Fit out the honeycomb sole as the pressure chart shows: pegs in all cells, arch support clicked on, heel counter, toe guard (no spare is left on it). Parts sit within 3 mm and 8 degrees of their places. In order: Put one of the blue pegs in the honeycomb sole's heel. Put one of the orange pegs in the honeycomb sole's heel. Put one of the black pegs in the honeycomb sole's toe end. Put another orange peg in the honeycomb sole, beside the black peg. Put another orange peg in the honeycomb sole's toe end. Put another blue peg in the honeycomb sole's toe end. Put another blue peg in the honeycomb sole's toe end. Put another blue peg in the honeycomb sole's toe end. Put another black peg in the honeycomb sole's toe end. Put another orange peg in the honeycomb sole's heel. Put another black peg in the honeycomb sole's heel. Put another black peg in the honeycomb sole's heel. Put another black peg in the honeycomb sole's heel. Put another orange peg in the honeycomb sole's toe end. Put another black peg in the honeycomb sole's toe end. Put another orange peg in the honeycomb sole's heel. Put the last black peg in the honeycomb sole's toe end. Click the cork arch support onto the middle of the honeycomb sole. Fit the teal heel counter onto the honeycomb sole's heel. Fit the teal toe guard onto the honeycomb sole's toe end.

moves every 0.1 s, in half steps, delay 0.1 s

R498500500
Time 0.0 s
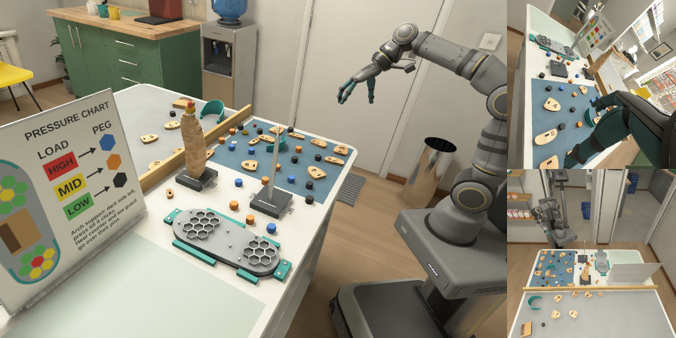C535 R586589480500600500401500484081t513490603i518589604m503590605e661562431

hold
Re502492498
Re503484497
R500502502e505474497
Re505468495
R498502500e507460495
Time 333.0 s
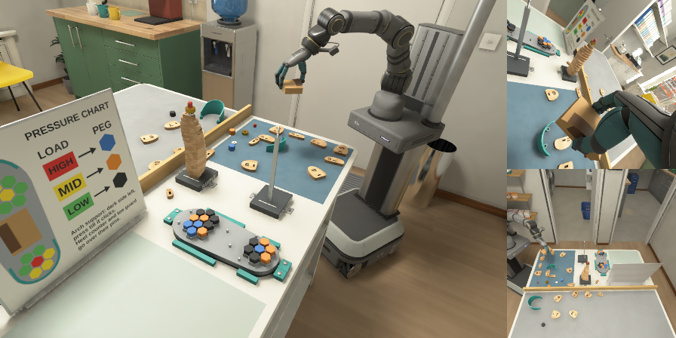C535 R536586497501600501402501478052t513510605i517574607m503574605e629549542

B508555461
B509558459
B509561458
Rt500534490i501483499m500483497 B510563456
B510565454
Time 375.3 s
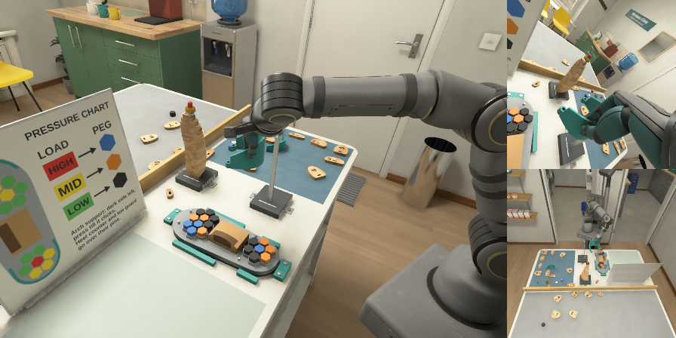C535 R505589390499599511479489597000t512531604i517543606m504545605e592543358

R524602391497550497500
R524602393498548498500
R524600401498544500500
R521594417498534500500
R517584434498524500500
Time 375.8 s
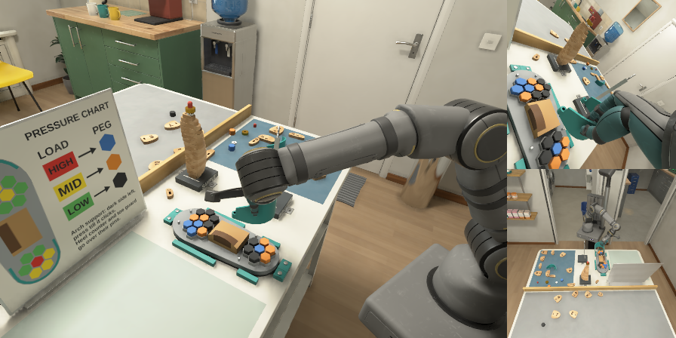C535 R509609369503600509511491599000t512531604i517543606m504545605e583548353

R512568457
R508550475
R505530489
R503516497
hold
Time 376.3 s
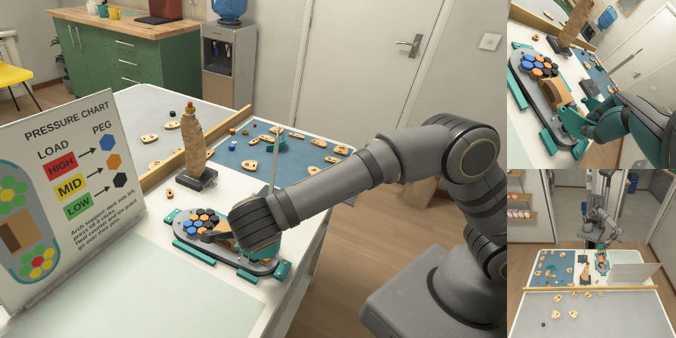C535 R511622360504600508521491597000t512531604i517543606m504545605e578552350

Rt503514495m500495497
hold
hold
hold
hold
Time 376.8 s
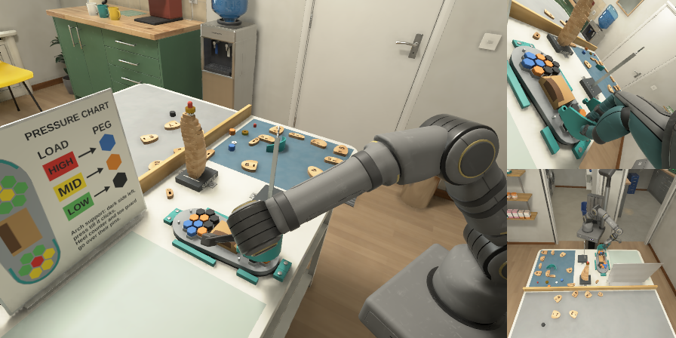C535 R511623359504600508521491597000t513531604i517543606m504544605e578553350

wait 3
R506508501508488502500
R508518500516478502500
R511524498516478502500
R506524499i500491496m500496498
R504522501
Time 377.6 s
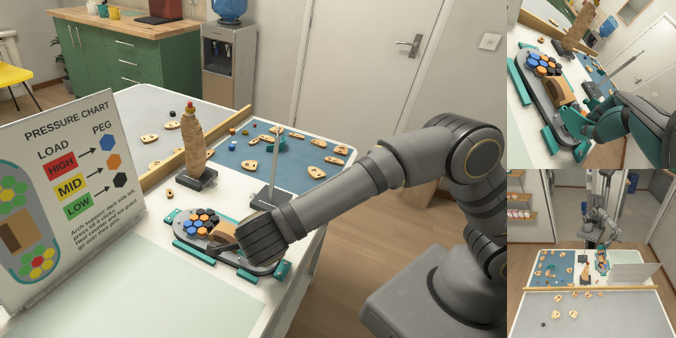C535 R512625359503599514514486598000t513531604i517543606m504544604e579552349

R502518502
R502512500502498500500i499492497e494504507
Re496504507
hold
Rt501511496i498493497m500497498
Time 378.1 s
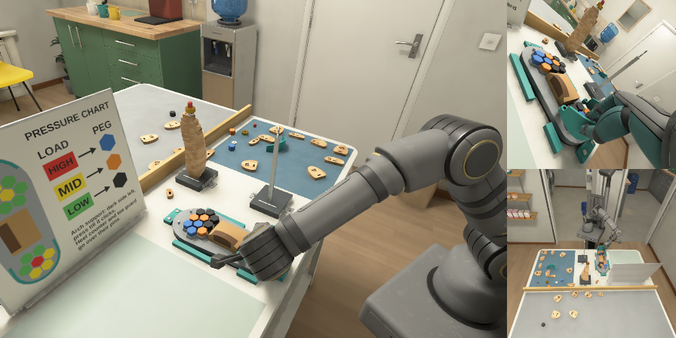C535 R512628359502599516511483598000t513532604i519543606m504545605e578552349

Rt501509497i498494498m500498499
hold
Ri499493497
hold
hold
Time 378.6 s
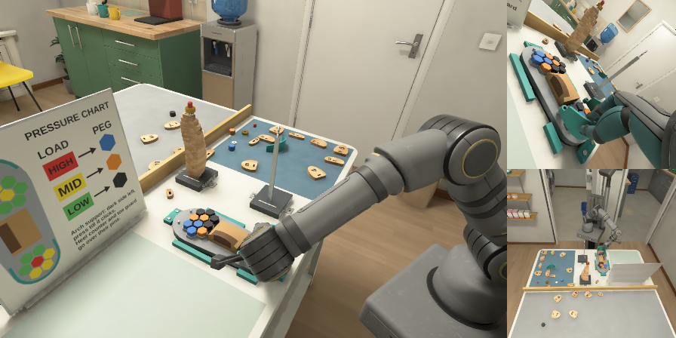C535 R512628359502599517511483598000t513531604i518543606m503545605e578552349

hold
R502498502498500502500
R500498502496498501500
R500500502
R500504502
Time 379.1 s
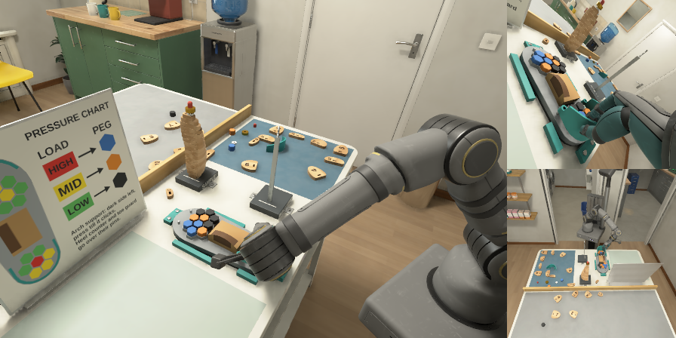C535 R512628359502599516510484598000t513531604i518544606m503545605e578552350

R502506502
R502506502
R502506502t501510497i500492498m500497499
R502506502t501511497
R502506502i499492497
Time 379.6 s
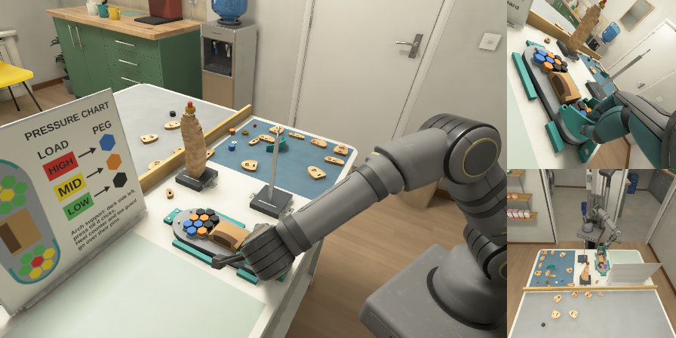C535 R512629359501599515510485598000t513531604i518544606m503545605e578552350

R502506502t501511496
hold
hold
Rt502512496i499492497m500496498
Rt502514495i499491497
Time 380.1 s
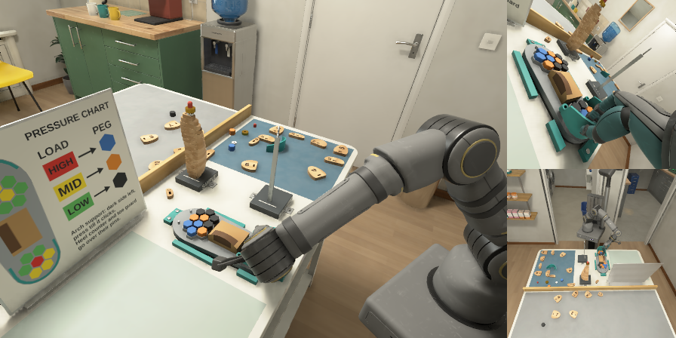C535 R512630359501599515510485598000t512531604i518543606m503545605e578553350

hold
hold
R499496504
R497490505
R497488505
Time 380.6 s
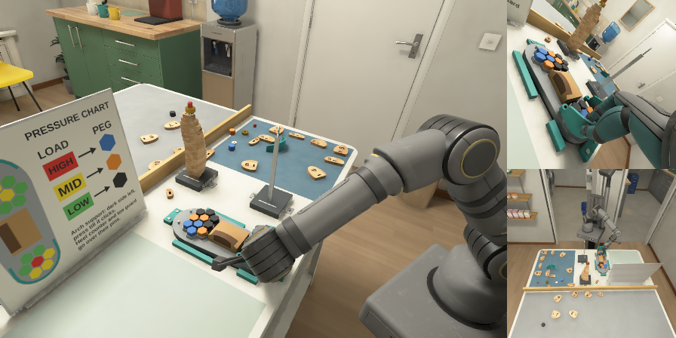C535 R512630359501599515510485598000t512531604i517543606m503545605e578553350

R497488503
R500488502
R502488502
hold
hold
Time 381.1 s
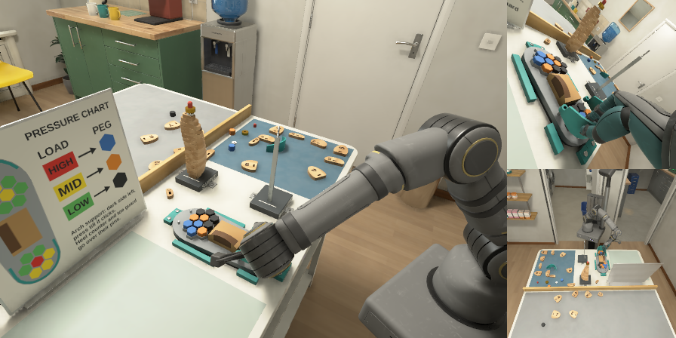C535 R512628359501599515510485598000t512531604i517543606m503545605e578552350

hold
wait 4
R502496500492506498500
R502496500486510497500
R502498502486510497500
R502504502
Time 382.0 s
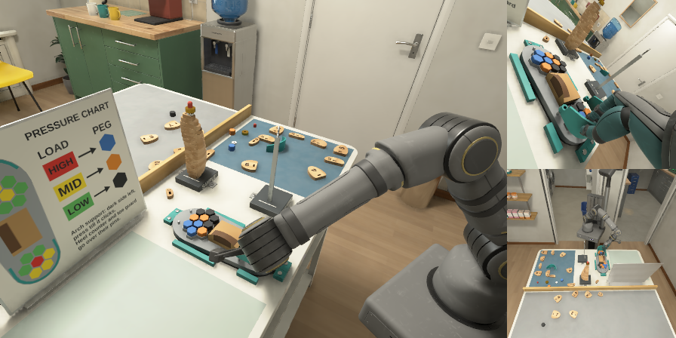C535 R512628359503599511513489599000t512531604i517543606m503545605e579552350

hold
hold
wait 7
R502502500
hold
R502504500
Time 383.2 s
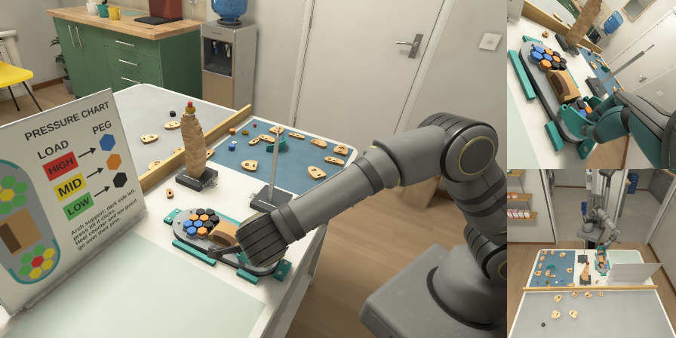C535 R512628359503600508514491599000t512531604i517543606m503545605e578552351

R500506502
R500506502
R500506502
R502506502
R502506502
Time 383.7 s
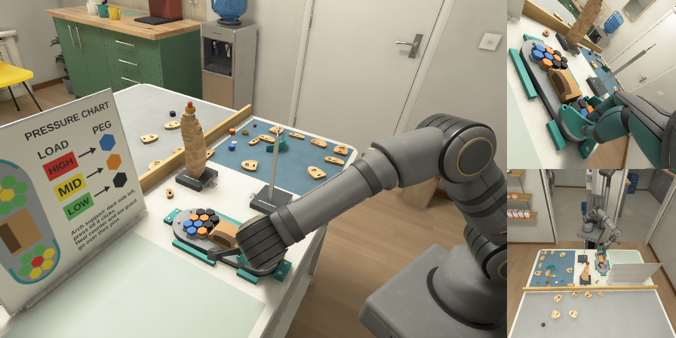C535 R512630359503600508514491599000t512531604i517543606m503545605e578553351

hold
hold
hold
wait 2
R500500500503500497500
R500500500503500495500
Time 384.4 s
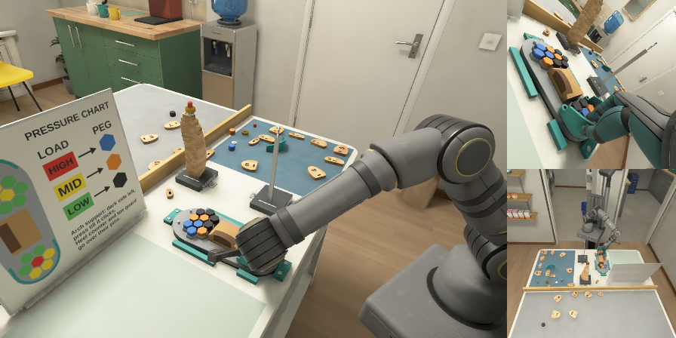C535 R512631359503600508514491599000t512531604i517543606m503545605e577553351

R498502500
R500502502
R500502502
Rt502511496i500493497m501497498
Rt501504499i500498499m500499499
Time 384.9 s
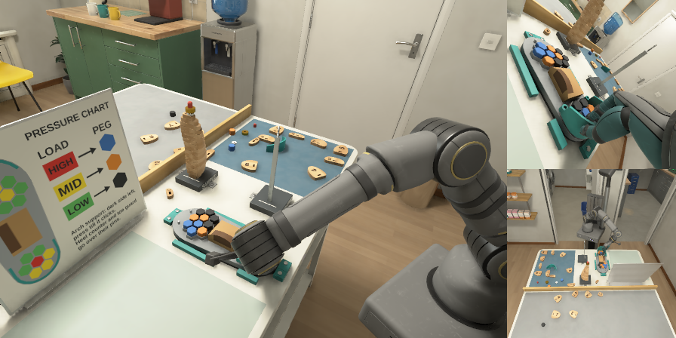C535 R512631359506599510514490598000t512531604i517543606m503545605e576554351

Rt500499500i500501500m500501500
Ri500502501m499502501
Rt500499500i500503501m500503501
Rt500499499i500505501m500503500
Rt500495500i499508500m500506500
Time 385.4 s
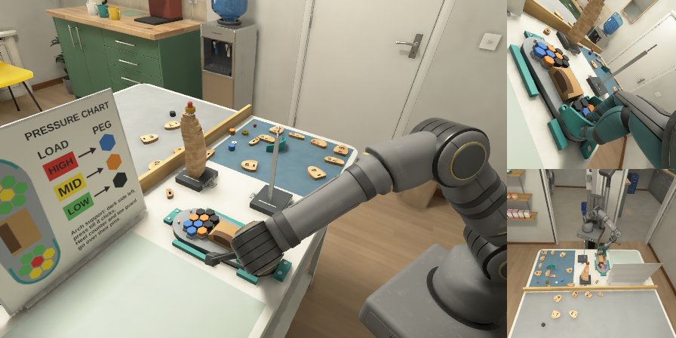C535 R512631359506599510514490598004t512529605i518544606m503546605e576555351

Rt500491500i499515500m500509500
Rt500494500i500512499
Rt500498500i501507499
hold
hold
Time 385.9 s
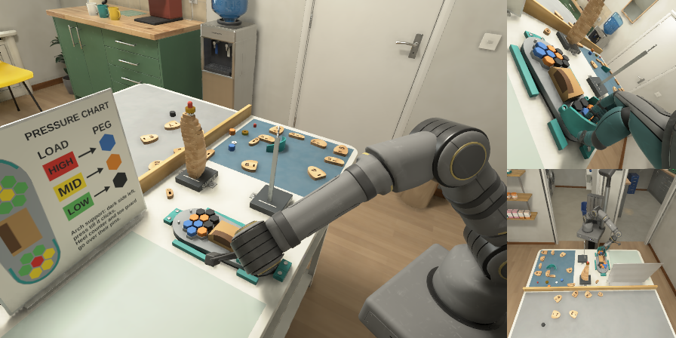C535 R512631359506599510514490598022t512522604i517557606m503556605e576554351

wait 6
R502496502t500498500i500502500m500502500
R503480503500500502500
R505458505497498503500
R504428511497494503500
R502402519497486503500
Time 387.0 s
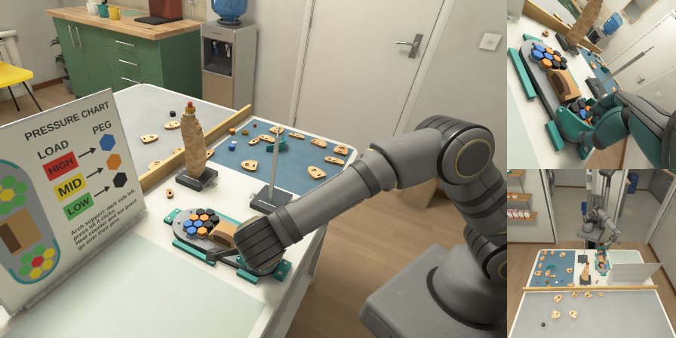C535 R512628359505599509514490599025t512521604i518559605m503558605e577553351

R501392531498474502500
R500394545498464502500
R499402557498458502500
R497408569498454502500
R497416577500452500500
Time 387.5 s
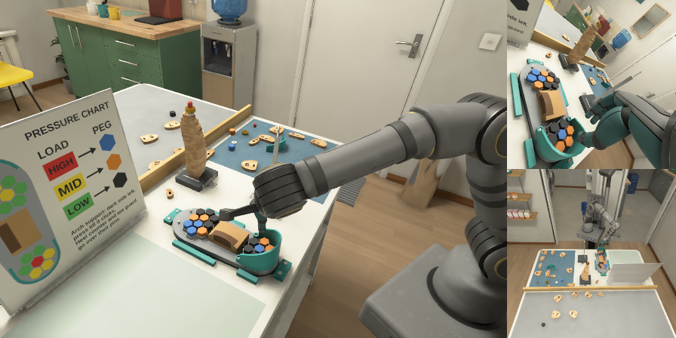C535 R512608366502600508494492600025t512521604i518559605m503558605e588545352

R497420579500454500500
R498430575500462500500
R497438567500472502500
R498452553500482502500
R500466539
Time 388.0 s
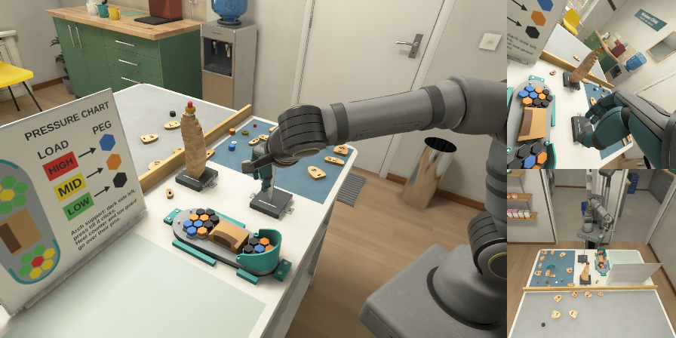C535 R511594380500600507469493595025t512521604i518559605m503558605e599539354

R501480523
hold
R501496506
hold
hold
hold
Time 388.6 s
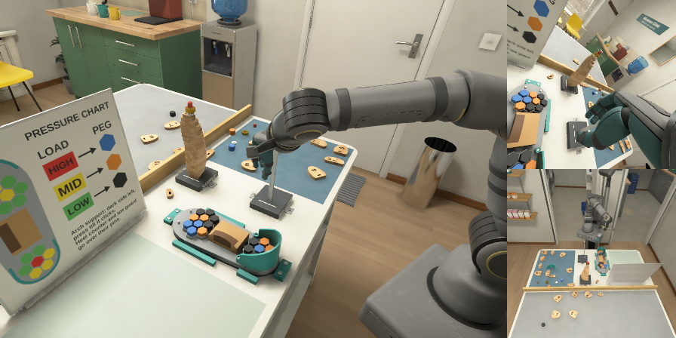C535 R511591384499600507466493594025t512521604i518559605m503558605e601539355

B500499501
B500496504
B500492508
B499487512
B499482517
B499477521
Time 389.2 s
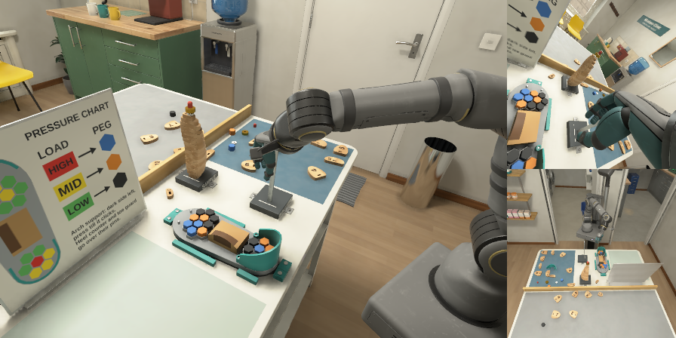C535 R512591383499600507464493593025t512521604i518559605m503558605e603539356

B500473526
B500469530
B500465534
B499461537
B499457541
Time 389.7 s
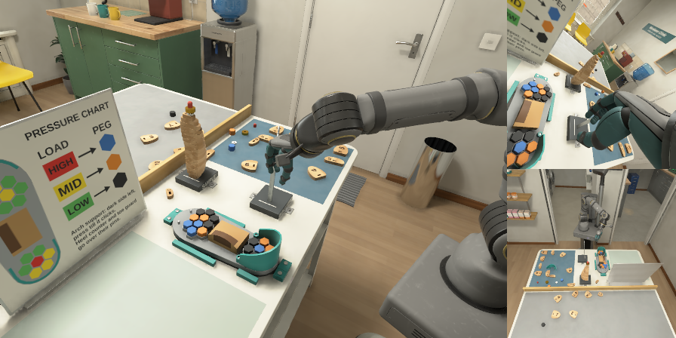C535 R520591380498600507455493589025t512521604i518559605m503558605e614539362

B500453545
B500450548
B500446552
B500443555
B501440558
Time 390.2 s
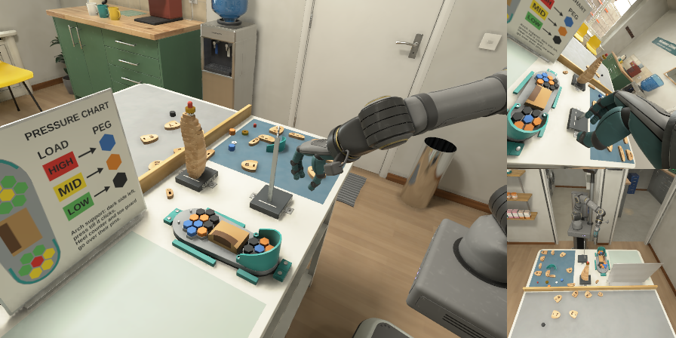C535 R535591376497600507440493580025t512521604i518559605m503558605e629539375

B501437560
B501434562
B501432565
B501431567
B501429569
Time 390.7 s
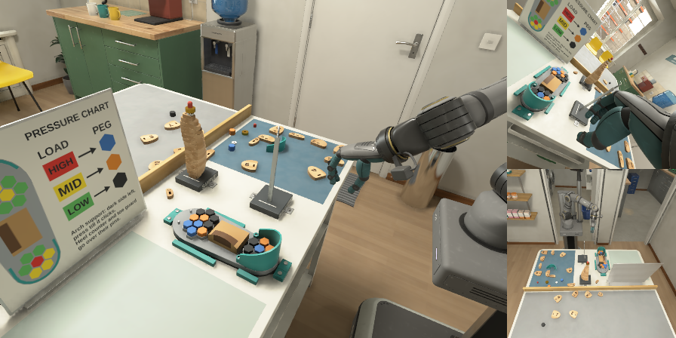C535 R554591375496600506424493565025t512521604i518559605m503558605e647539395

B501427570
B502425571
B502424572
B502424573
B502424574
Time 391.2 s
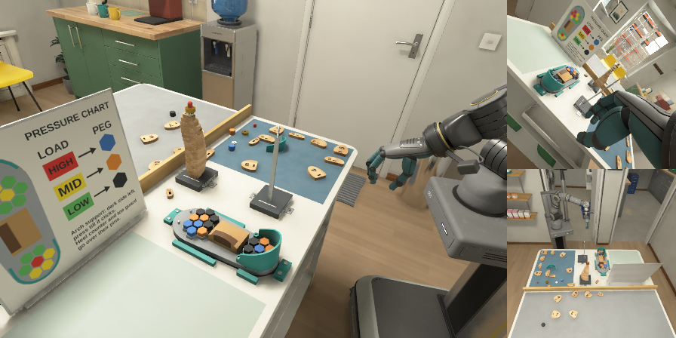C535 R574591379494600505411493545025t512521604i518559605m503558605e660539423

B502423574
B501423574
B501423574
B502424573
B502425572
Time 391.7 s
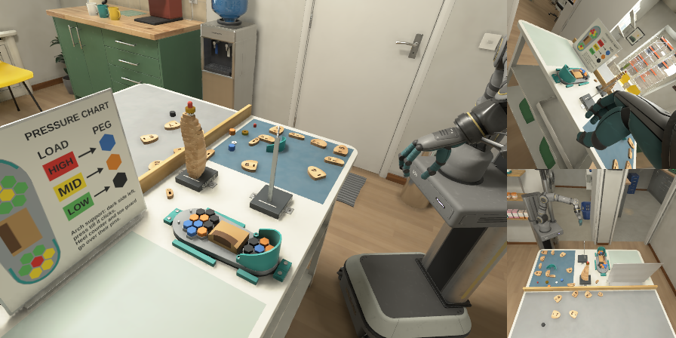C535 R595591389493600503402493519025t512521604i518559605m503558605e667539455

B502427571
B501428569
B501429567
B501431566
B501434564
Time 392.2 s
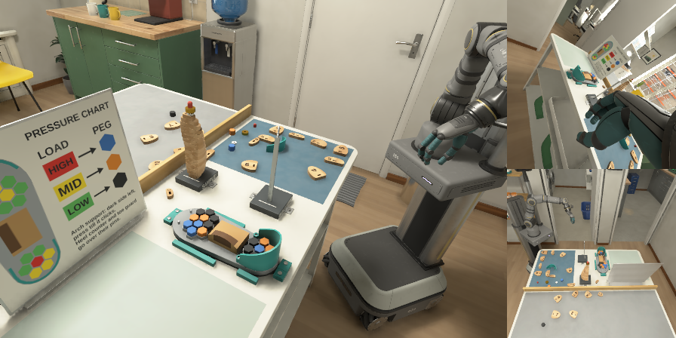C535 R612591403493600501401493493025t512521604i518559605m503558605e664539485

B501436561
B501438559
B500441556
B500445553
B500449550
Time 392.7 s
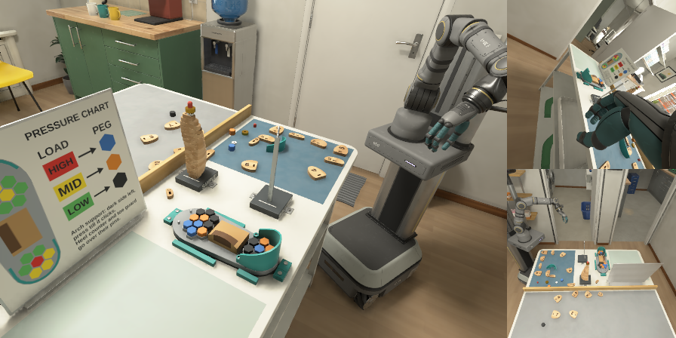C535 R624591421493600499405493468025t512521604i518559605m503558605e656539511

B500452547
B500455543
B500459539
B500463535
B499467532
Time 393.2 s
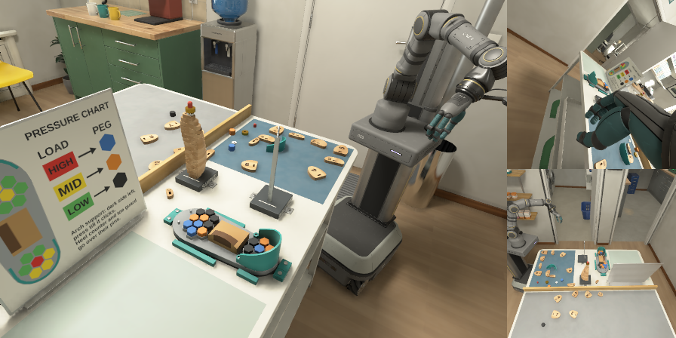C535 R630591435493600498412493453025t512521604i518559605m503558605e646539528

B499471528
B499476523
B500480519
B500485515
B500489510
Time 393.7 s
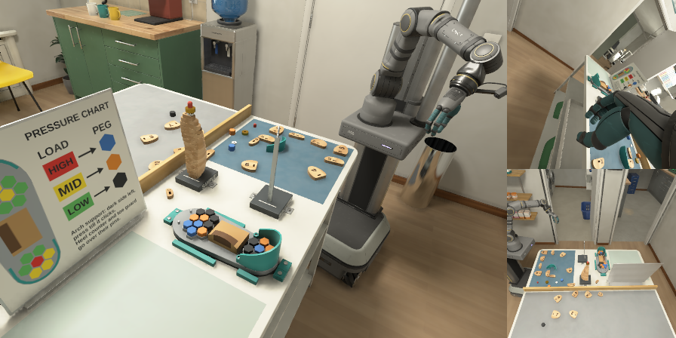C535 R632591443493600497417493444025t512521604i518559605m503558605e639539537

B499494506
hold
hold
hold
hold
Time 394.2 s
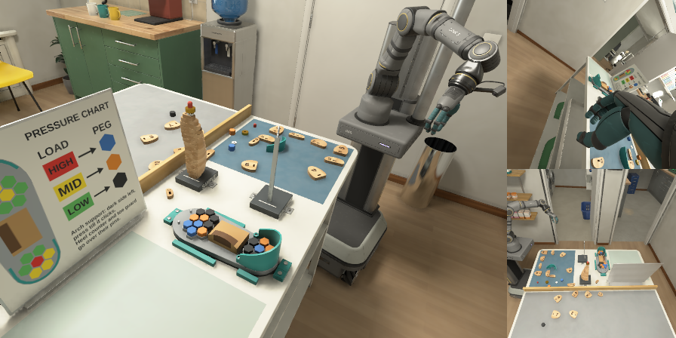C535 R633591444493600497418493443025t512521604i518559605m503558605e637539539

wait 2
R496500501
R489504502504498499500
R478510505513496499500
R463520508521494499500
R448528511530492496500
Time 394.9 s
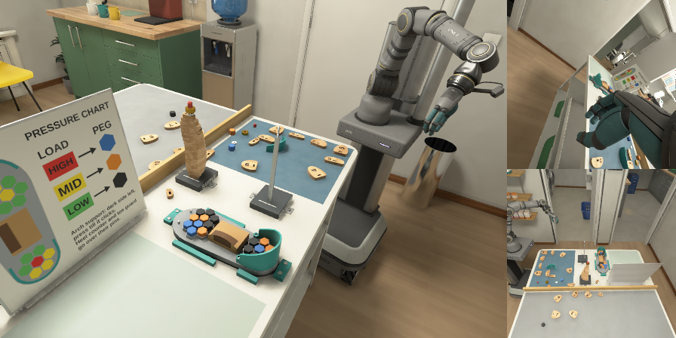C535 R631592445493600501419495442025t512521604i518559605m503558605e637539539

R435536514536488494500
R424542520541482489500
R412546527547478484500
R402550533550472478500
R395552538551466473500e458520470
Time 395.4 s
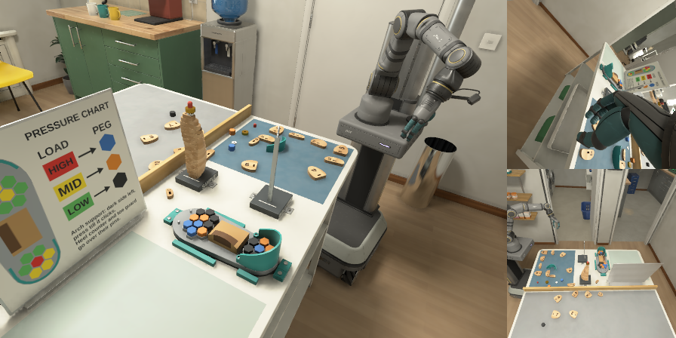C535 R620599448497597523424513436025t512521604i518559605m503558605e633541535

R390552543549460466500e452524469
R385552548544454459500e445528471
R382550551537448453500e438530476
R379550557528444449500e431534480
R376548558516440446500e427536488
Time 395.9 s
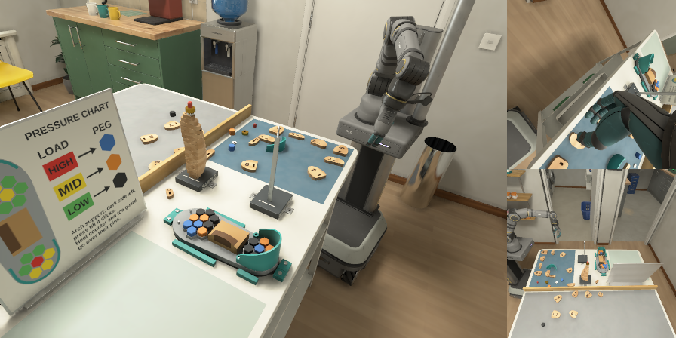C535 R597609459508583555454552428025t512521604i518559605m503558605e623545529

R376546560504438446500e424538493
R373544562489436446500e422540501
R373542564478436450500e421540507
R375542564467436456500e421542513
R379540565459438462500e424542520
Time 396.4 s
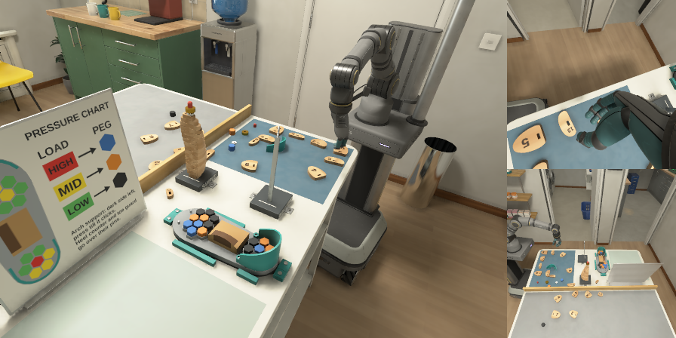C535 R574618471513580559507558419025t512521604i518559605m503558605e608553527

R383540564451442471500e429542525
R388536563447446480500e434542528
R394534560445450488500e440540532
R401530558446456494500e447538533
R412526554447462500500e452532532
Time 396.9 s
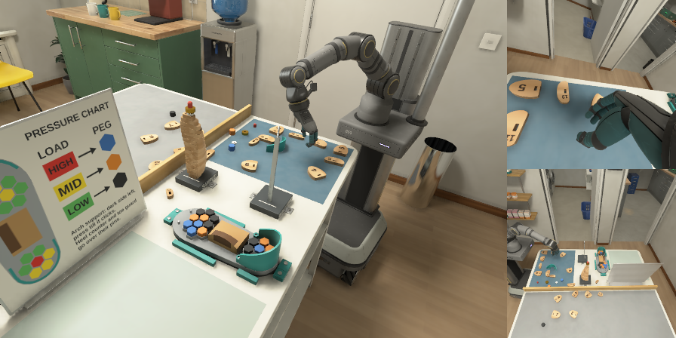C535 R552626482510593535547527416025t512521604i518559605m503558605e594561532

R421522550452468504500e460530532
R433518542457472507500e467526529
R445516537463478508500e472522524
R457510529472484508500e479516520
R469508522480488506500e487514513
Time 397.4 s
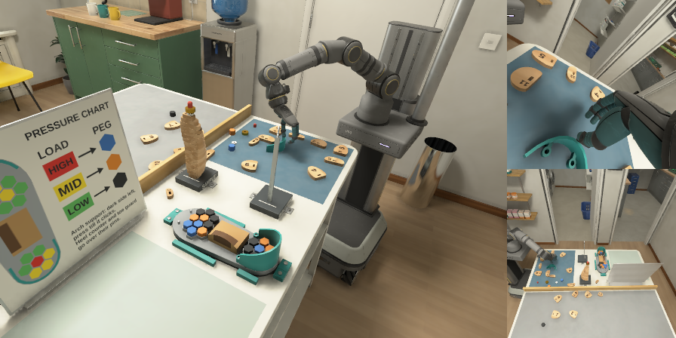C535 R537630490503600507563504422025t512521604i518559605m503558605e586567538

R481504512488492506500
R490502506
hold
hold
hold
hold
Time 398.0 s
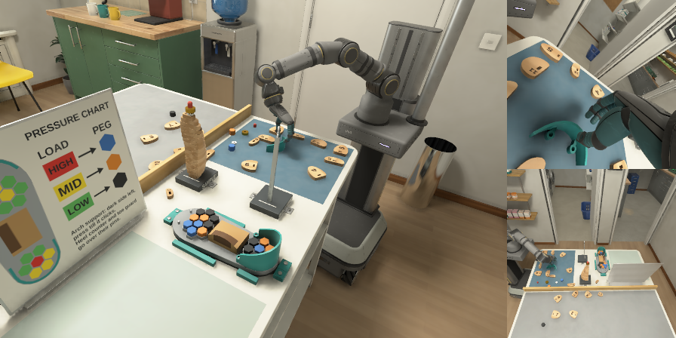C535 R534631492500600500566500425025t512521604i518559605m503558605e585568540

hold
R502500500
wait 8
R496506499498512500500
R491514496498520500500
R491522496500520500500
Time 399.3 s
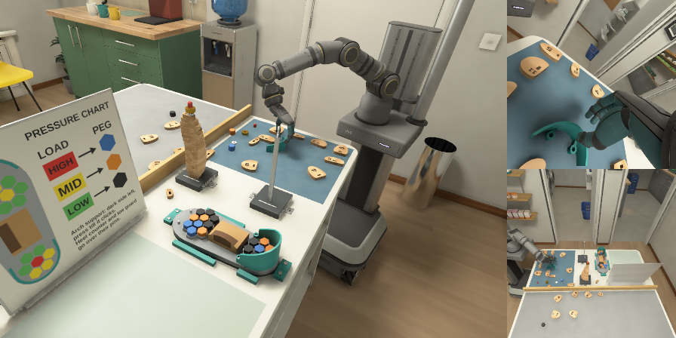C535 R534632491500600500564500423025t512521604i518559605m503558605e585568540

R494528499
R498532500500506500500
R500534500
R500528500
R500522500
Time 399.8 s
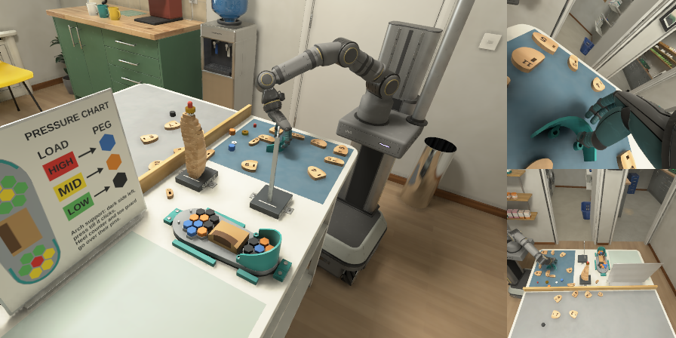C535 R533637491500600500559500419025t512521604i518559605m503558605e585568540

hold
hold
hold
Rt501503500i500497500m501497500
Rt501506500i500495500m501495500
Ri500495500m500495500
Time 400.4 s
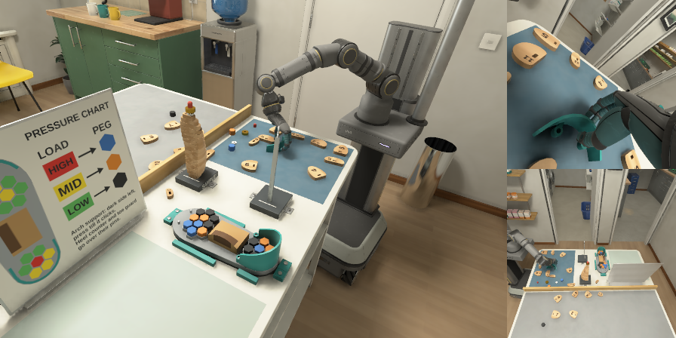C535 R533640491500600500558500419024t512521604i518558605m503558605e584569540

Rt500505500i500495500m500495500
Rt500504500i500495500m500495500
Rt500504500i500495500m500495500
Rt500504500i500494500m500494500
Rt500504500i500494500m500494500
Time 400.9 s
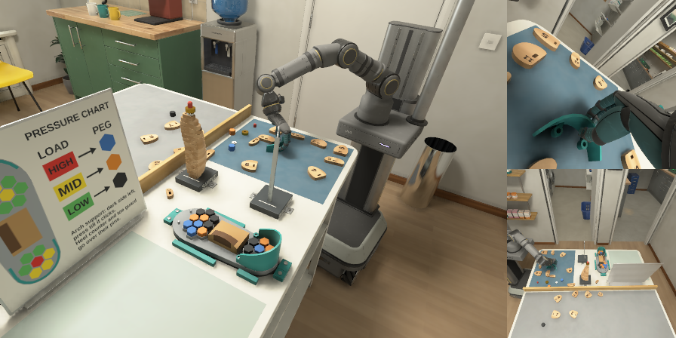C535 R533640491500600500558500419009t513528605i518550606m504550606e584569540

Rt500504500i500494500m500494500
Rt500505500i500495500
Rt500502499i500498499m500499499
Rt500506497i499496497m500498498
Rt501509496i499494497
